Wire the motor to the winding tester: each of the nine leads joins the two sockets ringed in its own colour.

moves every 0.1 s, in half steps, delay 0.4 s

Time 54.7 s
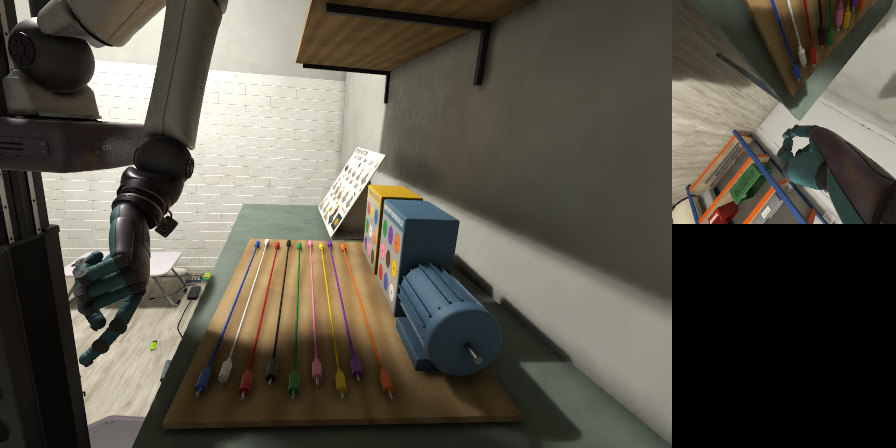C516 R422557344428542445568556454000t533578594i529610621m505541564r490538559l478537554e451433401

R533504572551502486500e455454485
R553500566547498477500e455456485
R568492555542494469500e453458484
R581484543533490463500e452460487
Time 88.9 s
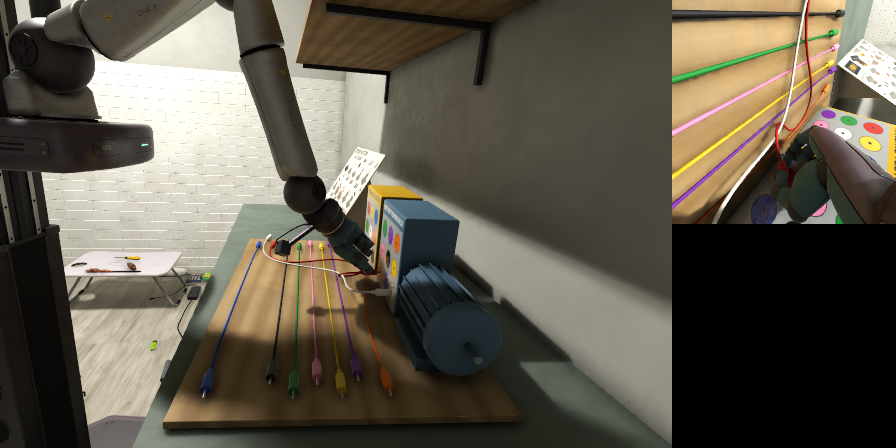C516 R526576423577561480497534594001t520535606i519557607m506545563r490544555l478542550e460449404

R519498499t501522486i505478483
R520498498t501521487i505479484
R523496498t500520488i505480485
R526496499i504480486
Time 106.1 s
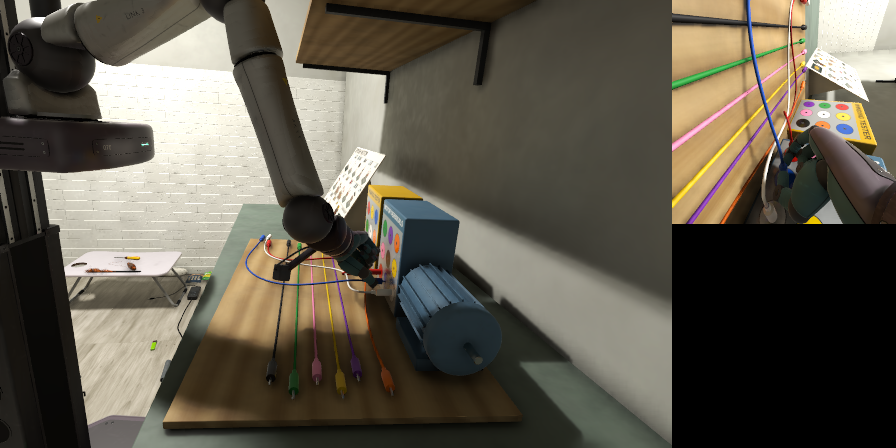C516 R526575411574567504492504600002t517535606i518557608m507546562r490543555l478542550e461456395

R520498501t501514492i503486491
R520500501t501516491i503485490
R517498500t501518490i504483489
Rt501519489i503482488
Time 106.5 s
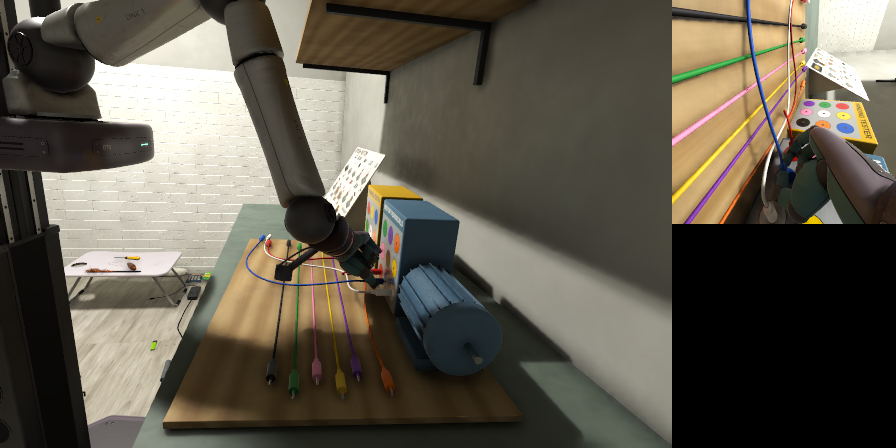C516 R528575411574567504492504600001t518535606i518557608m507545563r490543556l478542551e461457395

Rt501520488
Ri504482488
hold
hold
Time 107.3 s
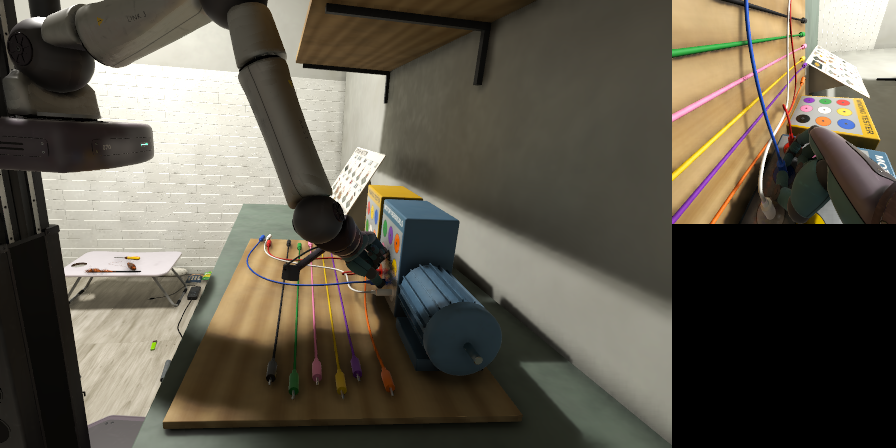C516 R530575411574568504492504600001t519535606i519557607m507545563r490543556l478542551e462458396

R497498500t500498500i499502500
R493500500t500495500i497504499
R483500500t500495501i499504500
R470504499
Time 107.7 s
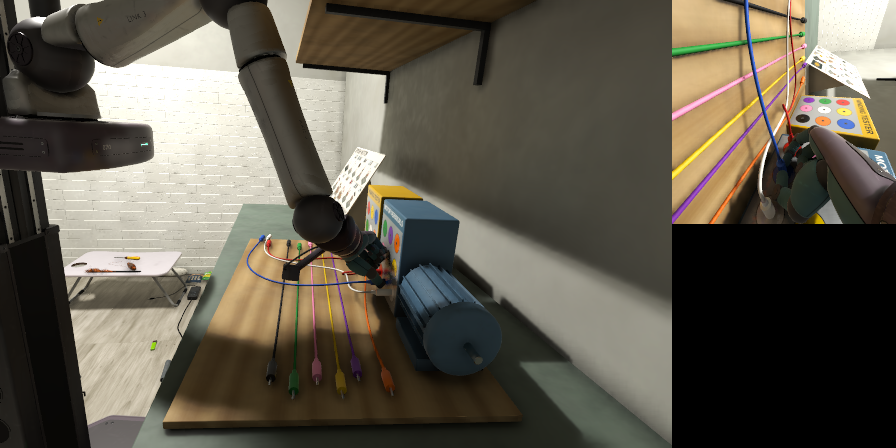C516 R530575411574567503492504600001t518535606i521557608m507545563r490543556l478542551e462457395

R464504498t500500501i499503500m500499505r500498503l500498504
R467504498t500501500
R479502498m500499506r500498503
R490500500m500500505r500498503l501499504
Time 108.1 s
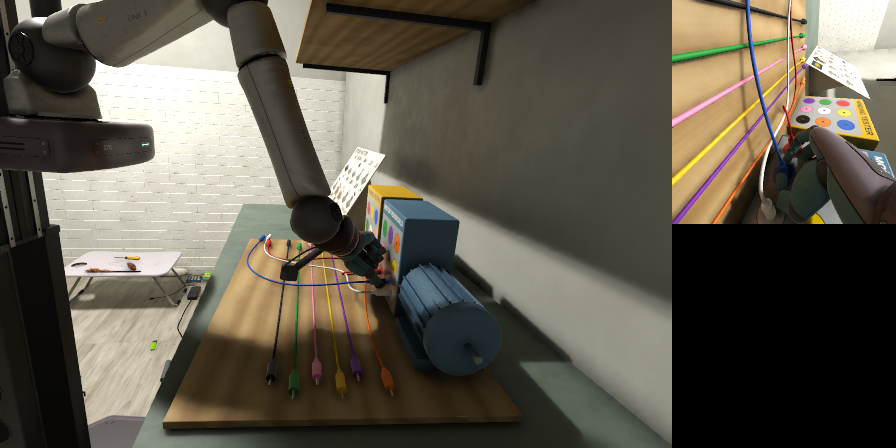C516 R528576411574567503492504600008t518530606i519561608m507545563r490543556l478542551e461457395

Rm500500505r500498504l501499504
Rt499500500m500500504l501499504
Rm500500503
Rr500500502
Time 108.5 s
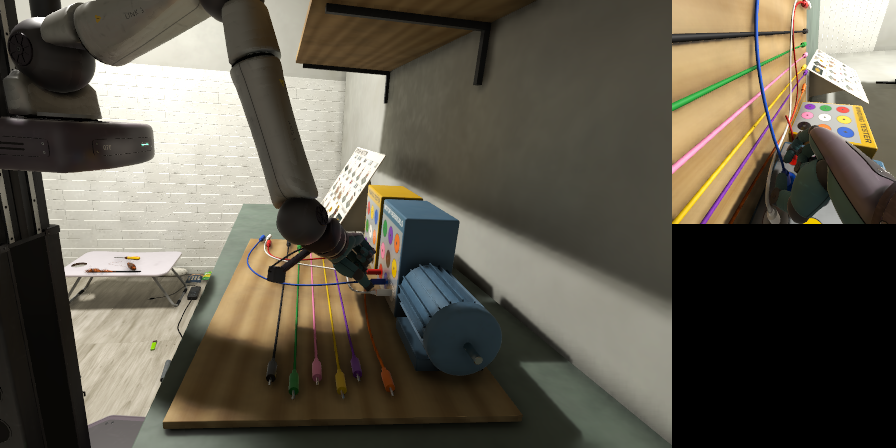C516 R524576411574567503492504600007t518531606i518563607m507544569r490541560l478540555e461456394

Rr500500502
hold
Rr500501501
Rr500501501l500500501
Rr500501501
Rt500505500i500496501
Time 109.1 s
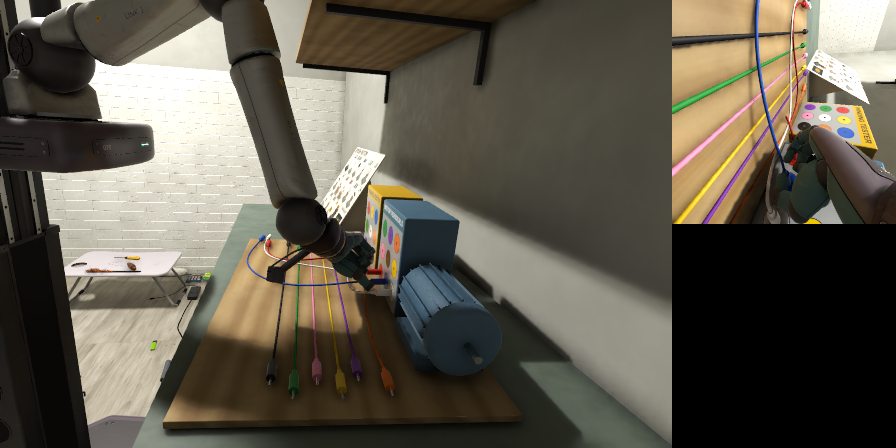C516 R524576411574567504492504600007t517531606i518563607m507544574r490540565l479539560e461456394

hold
Ri500495500
Ri501494500
hold
Rt500496500i501495500
Rt500497499i500499499
Rt500501498i500497498l500501499
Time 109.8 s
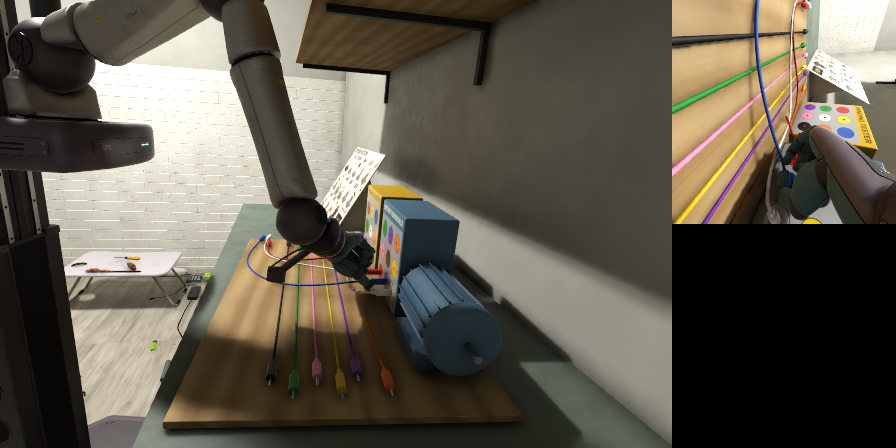C516 R524576411574567504492504600001t517536607i518559608m507544574r490540566l478539560e461456394

Rt501506497i501495496m500500497r500500497l501500497
Rt501508497i501493496l501500497
Rt501506498i501495497m500500497r500500497l501501497
Rm500500497r500500497l501501497
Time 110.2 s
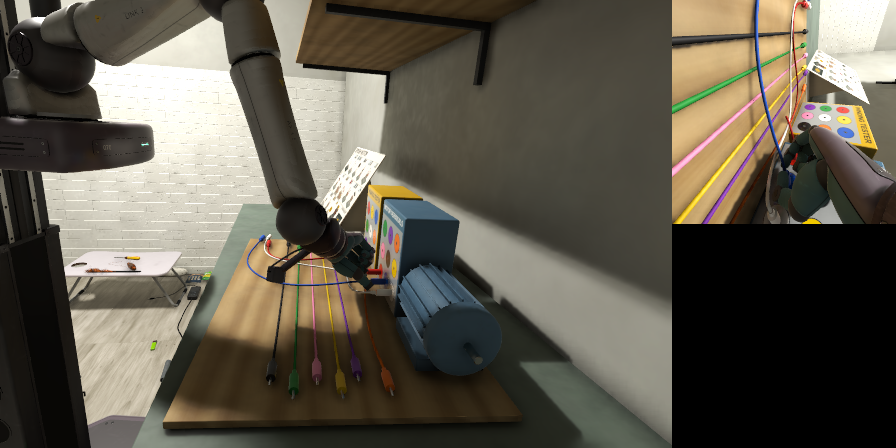C516 R524576411574567504492504600001t517533606i519554608m507544574r490540566l478539560e461456394

Rt501506498i501494497m500500497r500500497
R499498498m500500497r500500497l500500498
Rm500500497r500500497l500500498
R504496499t501507497i502493496m500500497l500500498
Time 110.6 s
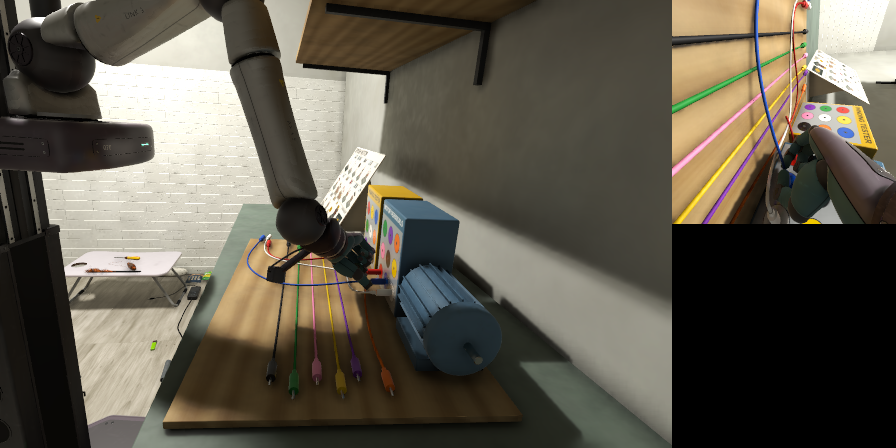C516 R524576411574567504492504600000t518536605i519553607m507544570r490540562l479540556e461456394

R512494499m500500497r500501497l500501498
R518494502m500500497l500501498
R519494503t500507497m500501498
R518496505500500500500
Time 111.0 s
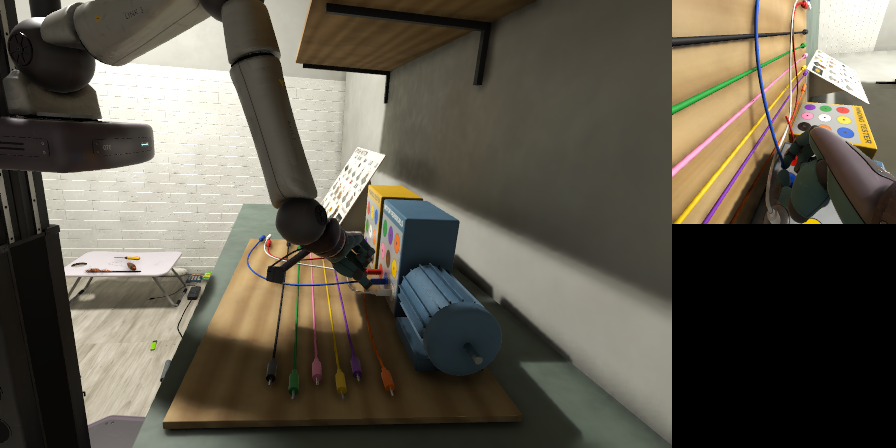C516 R524576411574567504492504600000t518536606i519553607m507544566r490540559l479540553e461456394

Ri499493497m500501499r499501499l500501499
hold
hold
R504496499r500501500
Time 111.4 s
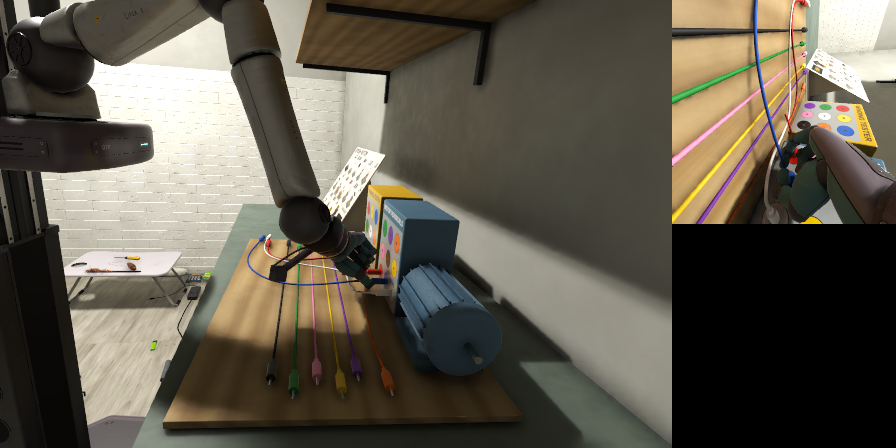C516 R525576411573568503492504600000t519537605i522553607m507545563r490541557l479541551e461456395

R500498500500500500500t499503499i499497498m500499502r500500501l500499501
R499498498t499497502i498504500m499499506r500499504l501498505
R497496500t499493502i498510501m499498508r500498508l500499506
R496492498t499492502i498511501m500499508r500499506l501498507
R491486497t499492502m500500506
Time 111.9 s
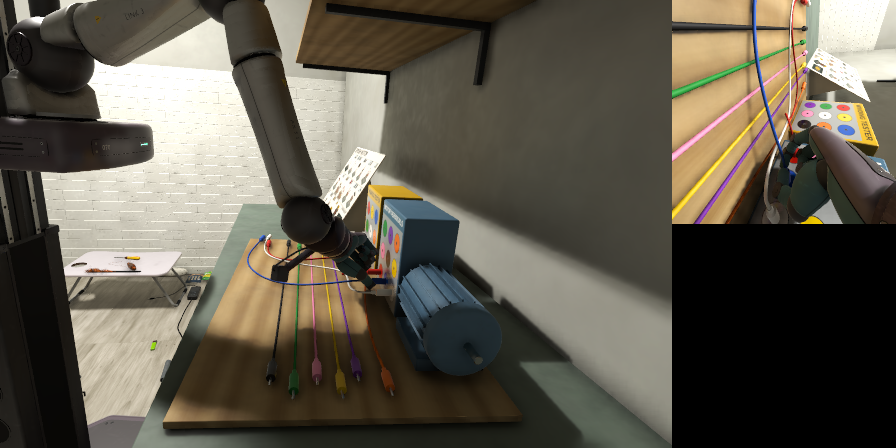C516 R525576411573568503492504600000t519537605i521553607m507545563r490542556l478542551e461456395

R476472487t499496501r500500502
R460462474500504500500t499500500i499500500r500500502l500500501
R449460451500524500500t500501499r500500502
R446466433502544499500
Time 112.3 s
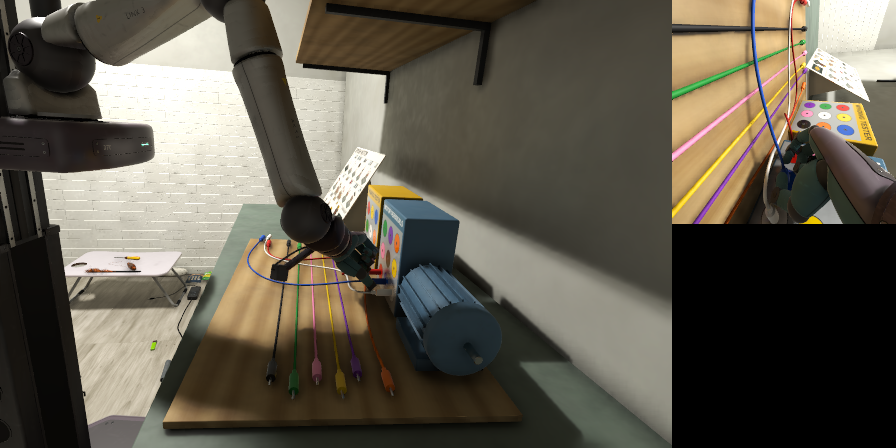C516 R525575410573568503492504600010t518529607i518564608m506543573r490540563l479539559e461455395

R452474424502558499500r500500501
R459484426502562499500
R468490432502562499500
R471494437500562500500
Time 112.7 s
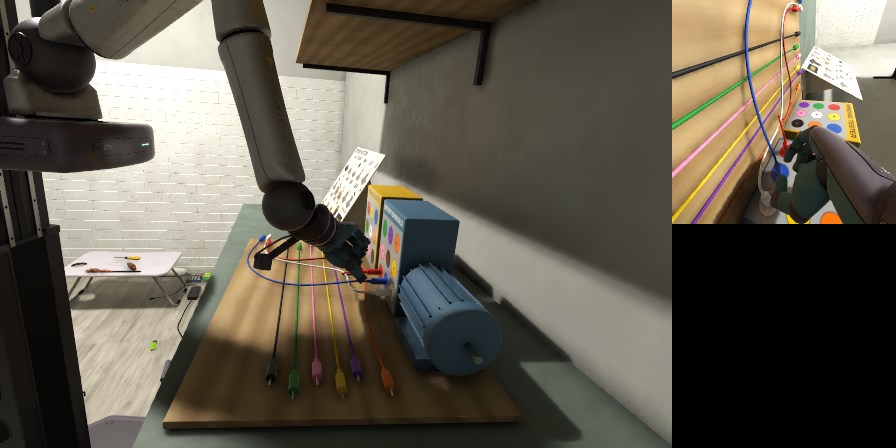C516 R517569403573568494504504600009t517529606i518564608m506543574r490540565l478539559e456447391

R474496438500564500500
R475498439500564500500
R475500439502564499500
R477500438499564498500
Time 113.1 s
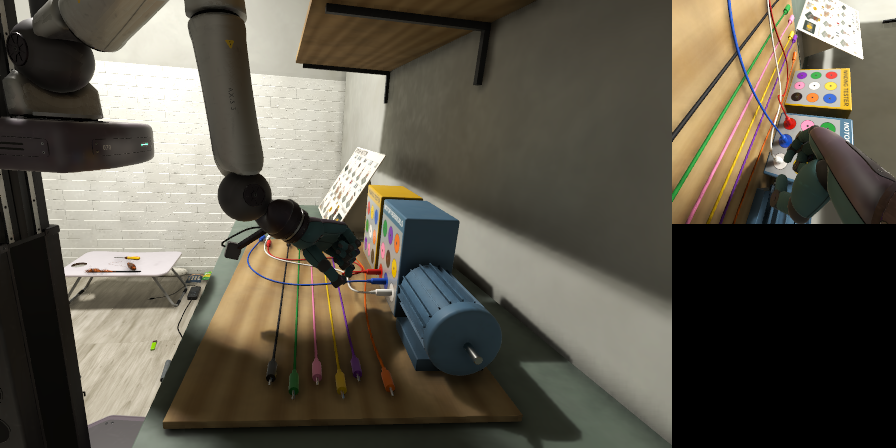C516 R511567389566568468541502591009t518530606i518564608m506543574r490540566l478539559e453442388

R477502438499564498500
R478502437499564498500
R478504433499564498500
R479508427499564498500
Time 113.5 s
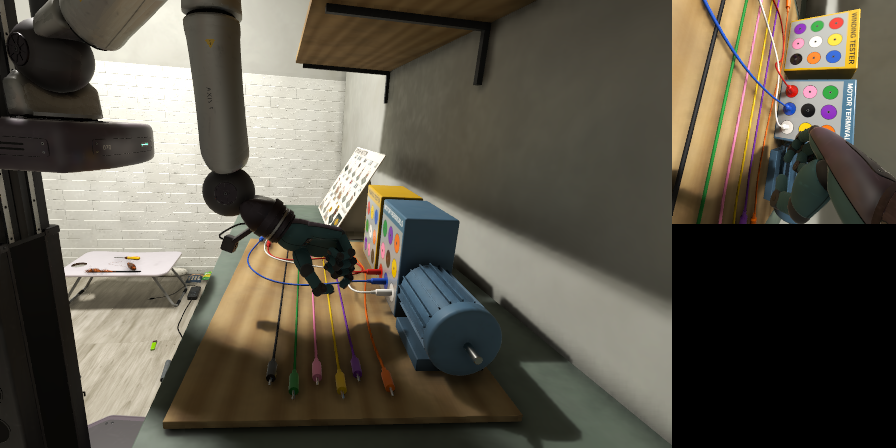C516 R506567377549568446573502568009t518530606i518564608m506543574r490540566l478539559e453441390

R476518417499562498500e513528505
R477528411499556498500e514536495
R485534425499538498500
R494534453
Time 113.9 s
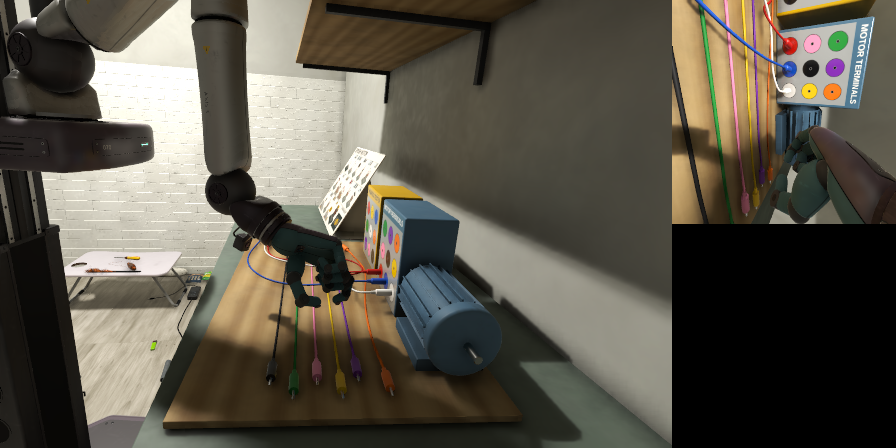C516 R501568363522567430595501531009t518530606i518564608m506543574r490540566l478539559e456443395

R500524478
hold
hold
hold
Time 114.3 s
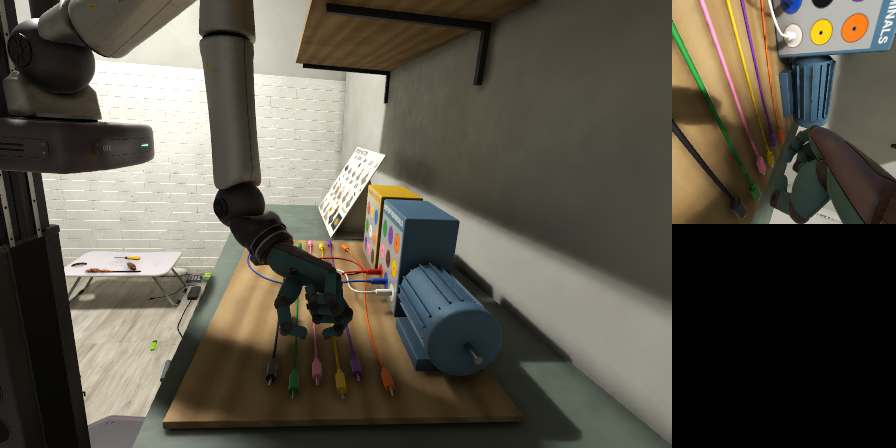C516 R498573352507567426599501510009t518530606i518564608m506543574r490540566l478539559e458449393

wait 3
R501518502499504498500
R502538503
R503544505499504498500
R501532502
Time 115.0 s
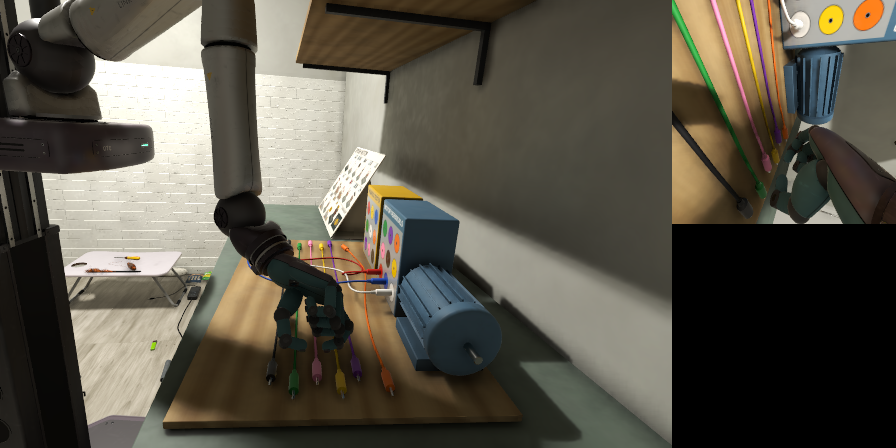C516 R498575351507567426600501510009t518530606i518564608m506543574r490540566l478539559e458451393

R498518501
R497510500
R497506500
hold
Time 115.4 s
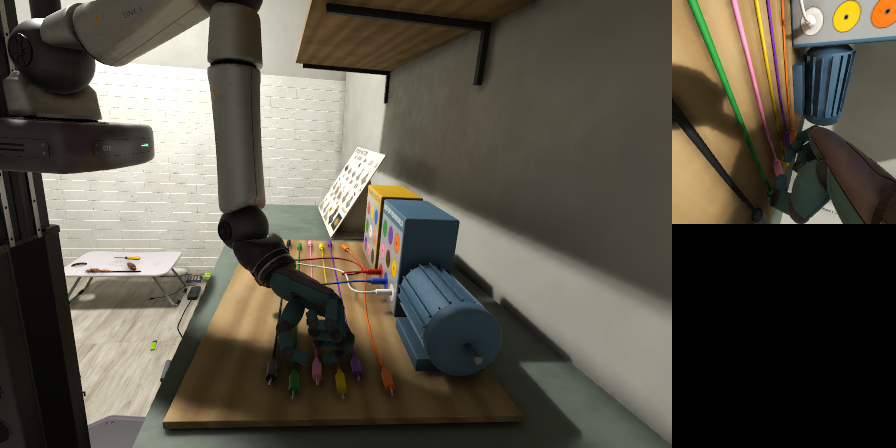C516 R499582351506566425600500508009t518530606i518564608m506543574r490540566l478539559e461457394

hold
Ri500500499
hold
Rt500501501
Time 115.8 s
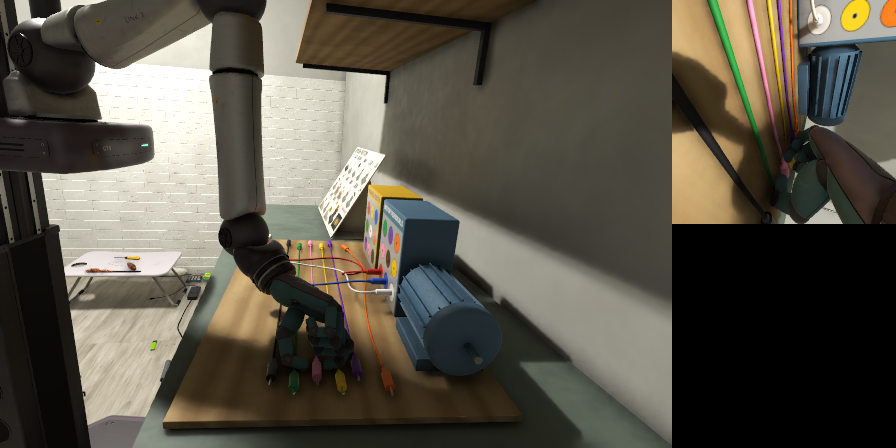C516 R499583351506566425600500508009t517530606i518564608m506543574r490540566l478539559e461459394

hold
hold
hold
hold
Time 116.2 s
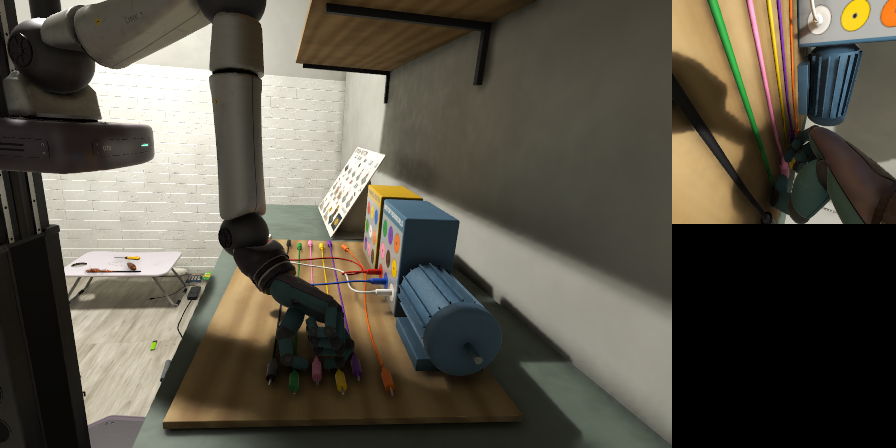C516 R499583351506566425600500508009t517530606i518564607m506543574r490540566l478539559e461459394

Rt501500500
hold
Ri500499500
Ri500499501
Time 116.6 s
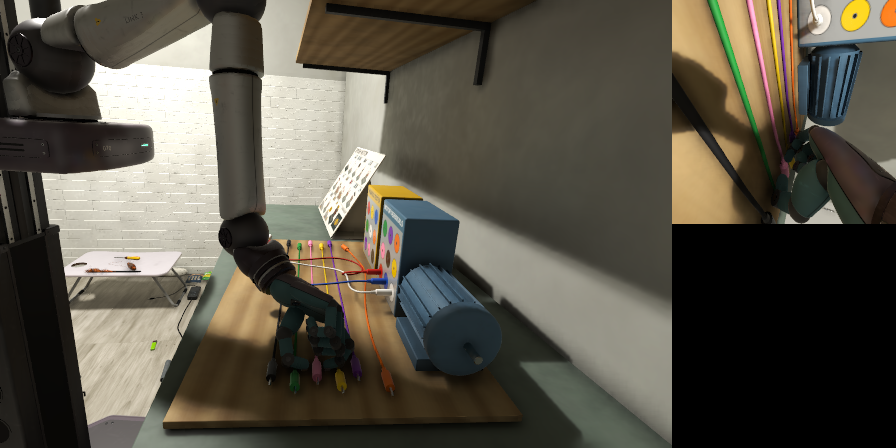C516 R499583351506566425600500508009t517530606i518564607m506543574r490540566l478539559e461459394

Rt502500501
hold
hold
Rt502499500
hold
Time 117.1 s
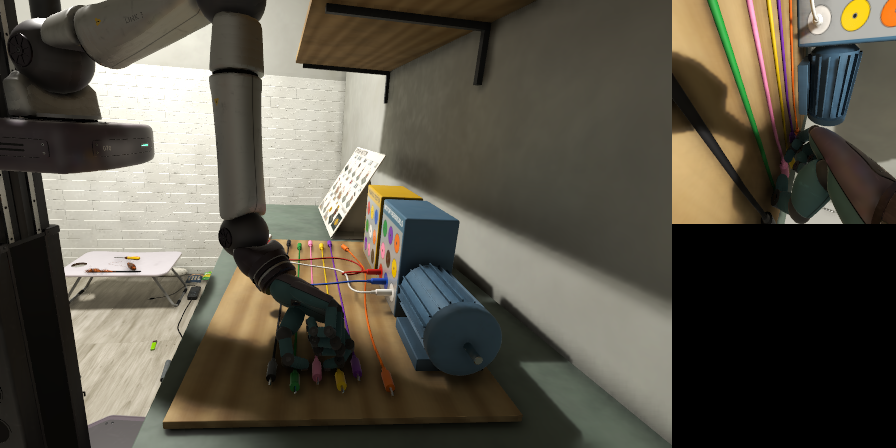C516 R499583351506566425600500508009t517530606i518564608m506543574r490540566l478539559e461459394

Rt501501500i500498499
Rt501505500i501494500
Rt500505500
hold
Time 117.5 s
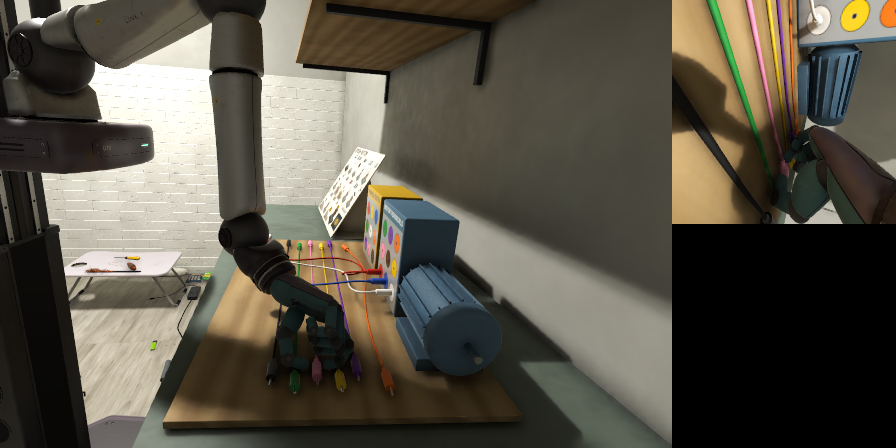C516 R499583351506566425600500508009t517530607i518564608m506543574r490540566l478539559e461459394

Ri501494500
Rt500502500i501494499
Rt500498500i500498499
Rt502512493i503487491m500500499r500500499l501500499
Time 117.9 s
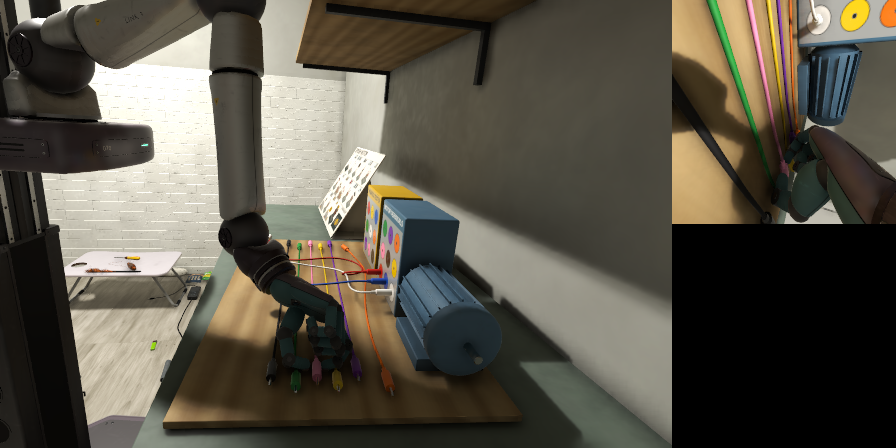C516 R499583351506566425600500508003t517534606i518560609m506543574r490540566l478539559e461458394

Rt503523485i505477483m500500497r500500497l501500497
Rt505529479i507473477
Rm500500497r500500497
Rt505529478i507472476m500500497r500500497l501500497
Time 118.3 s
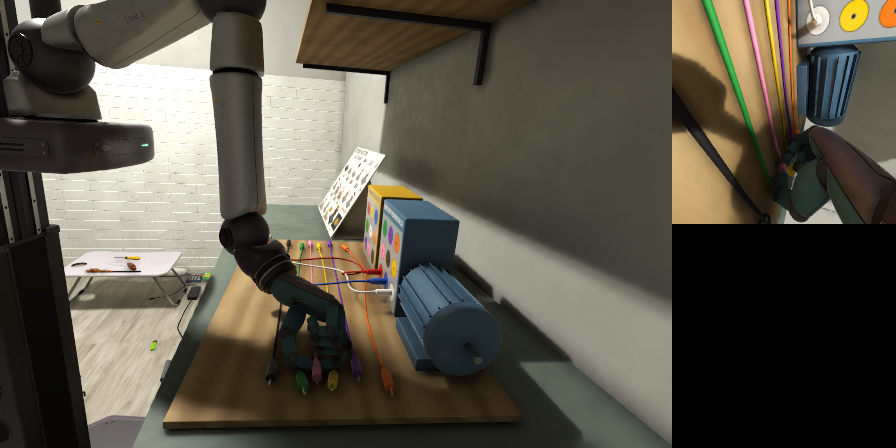C516 R499583351506566425600499508002t517534607i518558609m506543574r490540566l478539559e461459394

Rm500500497
Rt505529477m500500497r500500497
Ri507471475m500500497r500501497l500500498
R497498500
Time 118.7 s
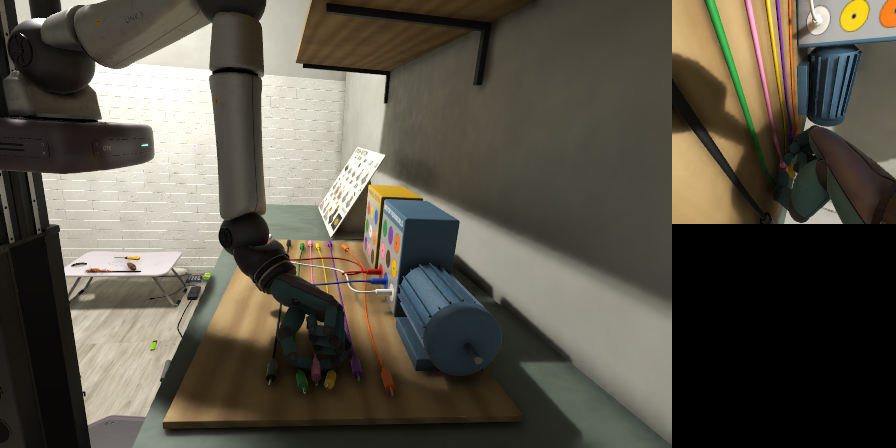C516 R499583351506566425600500508000t517536606i518557608m506544570r490540562l479539557e461458394

R497492500m500500497r500501498l500501498
R495474506
R493452517t504526481i506473479m500500497r500501498
R495436545502488499500t503522485i505476483m500500497r500501497l500501498e483436514
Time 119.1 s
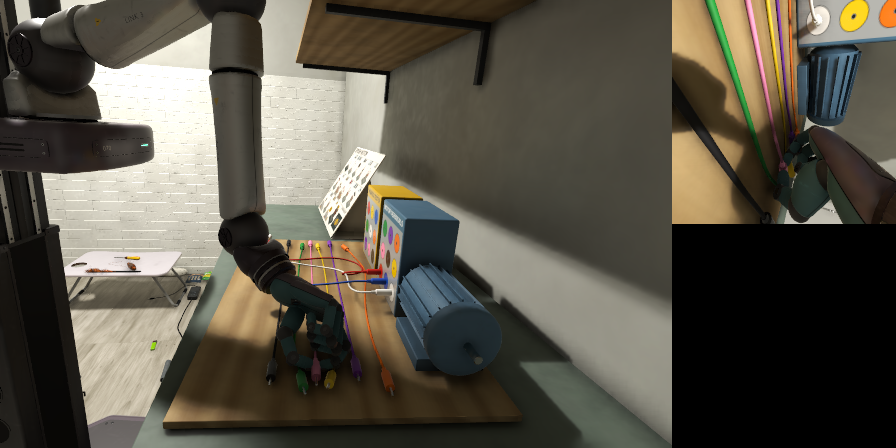C516 R499582351506566426600500508000t517536607i518558609m506544566r490541559l479539553e461458394

R497432576502468496500t502518488i504479486e479432512
R500440595502450496500t502515491i503482489m500501498r499501498e479444508
R504456597501440494500t503517489i504481487m500502500r499502499l500501500e482460498
R508470592504436495500t503520487i504479485r499502500
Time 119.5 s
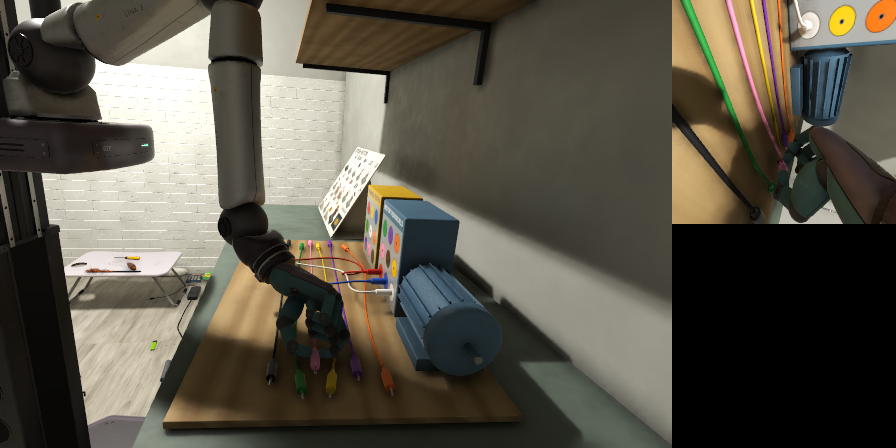C516 R498574356509567426599499512000t517536607i519557609m506544562r490542556l479541551e460452396

R508478585504434495500t504523484i505477482
R509482579505432494500t504526481i506475479
R508486578504432495500t504528479i506473477
R509488576507434495500t505530476i507471474
